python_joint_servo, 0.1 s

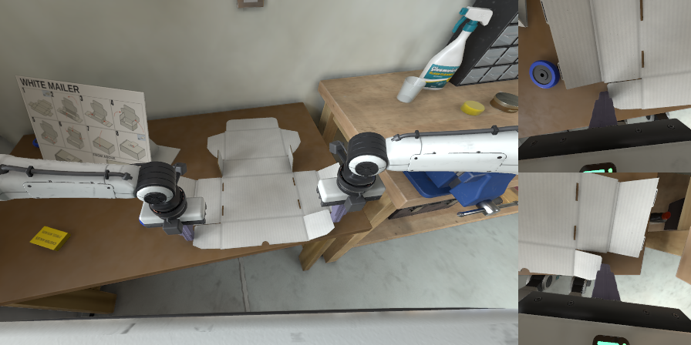R joints 86 47 -111 116 75 -75 68, 381 -219 49, 1 -9 -100, 7 -99 9, 0. L joints 80 44 -112 118 69 -71 83, 351 188 12, 0 5 -100, 8 -100 -5, 0. Torso joints 390. Base. Head -1 53. Camera 143 -2 571, 60 -1 -80, -2 -100 0
right.servo_j([1.499, 0.822, -1.929, 2.024, 1.302, -1.314, 1.191])
right.gripper.move(0.000)
left.servo_j([1.397, 0.771, -1.950, 2.051, 1.203, -1.242, 1.453])
left.gripper.move(0.000)
torso.move(0.390)
base.move(0.000, 0.000, 0.000)
head.move(-0.022, 0.924)

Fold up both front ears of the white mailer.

right.servo_j([1.543, 0.747, -1.908, 2.038, 1.362, -1.341, 1.259])
left.servo_j([1.390, 0.769, -1.948, 2.043, 1.202, -1.225, 1.447])
torso.move(0.389)
